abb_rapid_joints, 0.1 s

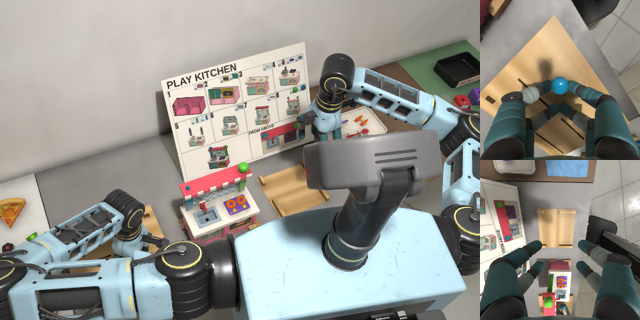R joints 80 38 -73 104 -95 103 48, 453 -123 221, -1 0 -100, -96 -29 1, 51, tips 19 -34 130, 19 34 131, -19 34 131, -19 -34 131. L joints 66 91 -100 131 67 -65 20, 303 338 36, 0 0 -100, -91 42 0, 18, tips 18 17 130, 19 -17 130, -19 -6 126, -19 6 126. Torso joints 701. Base. Camera -221 255 1109, 58 -16 -80, -18 -98 7
T_ROB_R: MoveAbsJ [80.1,37.7,-72.8,104.5,-94.5,102.6,48.2], vmax, fine, tool0;
T_ROB_R: g_MoveTo 51.5;
T_ROB_R: Set_thumb [18.6,-33.6,130.5];
T_ROB_R: Set_index [18.6,34.1,131.2];
T_ROB_R: Set_middle [-18.6,33.8,130.8];
T_ROB_R: Set_ring [-18.6,-33.9,131.0];
T_ROB_L: MoveAbsJ [66.3,90.9,-99.6,130.7,67.0,-64.8,20.3], vmax, fine, tool0;
T_ROB_L: g_MoveTo 17.8;
T_ROB_L: Set_thumb [18.3,16.6,129.9];
T_ROB_L: Set_index [18.6,-17.4,130.5];
T_ROB_L: Set_middle [-18.6,-5.8,126.3];
T_ROB_L: Set_ring [-18.6,5.8,126.3];
Set_torso [701.5];
Set_base [0.0,0.0,0.0];

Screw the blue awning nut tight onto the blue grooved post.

T_ROB_R: g_MoveTo 52.0;
T_ROB_R: Set_thumb [18.6,-33.8,130.5];
T_ROB_R: Set_index [18.6,35.0,131.2];
T_ROB_R: Set_middle [-18.6,34.7,130.8];
T_ROB_R: Set_ring [-18.6,-34.7,131.0];
T_ROB_L: MoveAbsJ [68.6,92.7,-96.7,133.5,70.5,-69.1,27.2], vmax, fine, tool0;
T_ROB_L: g_MoveTo 3.2;
T_ROB_L: Set_thumb [18.3,3.2,124.5];
T_ROB_L: Set_index [18.6,5.4,120.6];
T_ROB_L: Set_middle [-18.6,3.3,121.7];
T_ROB_L: Set_ring [-18.6,-3.3,121.7];
Set_base [-0.2,0.1,0.0];
